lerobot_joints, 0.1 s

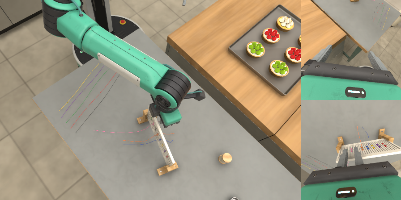R joints 108 29 -115 42 -68 91 -56, 784 -389 146, 0 -1 -100, 91 -41 1, 20. L joints 58 36 -48 139 -117 80 31, 451 27 135, 39 -65 -65, -84 -55 4, 110. Torso joints 525. Camera 883 -610 828, -22 32 -92, 72 70 7
{"right_j1.pos": 108.5, "right_j2.pos": 29.2, "right_j3.pos": -115.3, "right_j4.pos": 42.2, "right_j5.pos": -68.4, "right_j6.pos": 91.5, "right_j7.pos": -56.2, "right_grip.pos": 18, "left_j1.pos": 58.5, "left_j2.pos": 36.1, "left_j3.pos": -48.1, "left_j4.pos": 138.7, "left_j5.pos": -117.1, "left_j6.pos": 80.0, "left_j7.pos": 31.3, "left_grip.pos": 100, "t1.pos": 524.9}

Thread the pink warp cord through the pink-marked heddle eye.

{"right_j1.pos": 107.2, "right_j2.pos": 30.3, "right_j3.pos": -115.3, "right_j4.pos": 44.0, "right_j5.pos": -68.9, "right_j6.pos": 89.7, "right_j7.pos": -55.4, "right_grip.pos": 18, "left_j1.pos": 58.5, "left_j2.pos": 36.1, "left_j3.pos": -48.1, "left_j4.pos": 138.6, "left_j5.pos": -117.1, "left_j6.pos": 79.9, "left_j7.pos": 31.2, "left_grip.pos": 100, "t1.pos": 524.9}
